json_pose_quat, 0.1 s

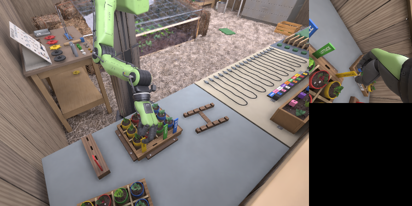R 560 -501 972, -7 -45 -89, 96 -26 5, 25, tips 15 27 124, 23 67 125, 6 67 125, -10 40 61. Base. Camera 820 -738 1485, -46 55 -69, 78 63 -2
{"arm": {"position": [0.560, -0.501, 0.972], "rotation": [0.163, 0.775, 0.587, -0.168], "gripper": 0.025, "thumb": [0.015, 0.027, 0.124], "index": [0.023, 0.067, 0.125], "middle": [0.006, 0.067, 0.125], "ring": [-0.010, 0.040, 0.061]}, "base": [0.000, 0.000, 0.000]}

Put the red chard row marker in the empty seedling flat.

{"arm": {"position": [0.552, -0.519, 0.993], "rotation": [0.137, 0.820, 0.531, -0.162], "gripper": 0.027, "thumb": [0.015, 0.026, 0.124], "index": [0.023, 0.068, 0.125], "middle": [0.006, 0.068, 0.125], "ring": [-0.010, 0.040, 0.065]}}
